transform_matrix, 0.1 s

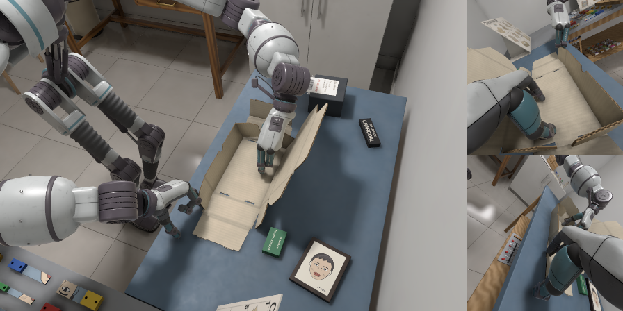R 601 -346 26, 31 -1 -95, 17 98 4, 59, tips 21 4 153, 21 113 155, 8 54 93. L 727 -81 23, -12 -2 -99, -14 99 0, 42, tips 22 -14 153, 22 -100 155, 9 -54 93. Base. Camera 973 -712 881, -31 55 -78, 91 40 -8
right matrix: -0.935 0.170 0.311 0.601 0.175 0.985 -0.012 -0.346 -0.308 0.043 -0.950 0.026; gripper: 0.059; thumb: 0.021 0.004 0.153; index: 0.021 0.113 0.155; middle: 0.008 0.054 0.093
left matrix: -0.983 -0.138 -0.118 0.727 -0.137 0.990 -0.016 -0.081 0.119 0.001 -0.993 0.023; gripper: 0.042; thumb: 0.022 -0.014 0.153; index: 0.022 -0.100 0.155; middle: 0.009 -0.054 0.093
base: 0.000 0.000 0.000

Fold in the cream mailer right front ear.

right matrix: -0.955 0.172 0.243 0.636 0.173 0.985 -0.016 -0.338 -0.242 0.027 -0.970 0.027; thumb: 0.021 0.003 0.153; middle: 0.008 0.055 0.093
left matrix: -0.982 -0.139 -0.125 0.727 -0.138 0.990 -0.013 -0.080 0.125 0.005 -0.992 0.000; gripper: 0.027; thumb: 0.021 -0.021 0.153; index: 0.021 -0.103 0.155
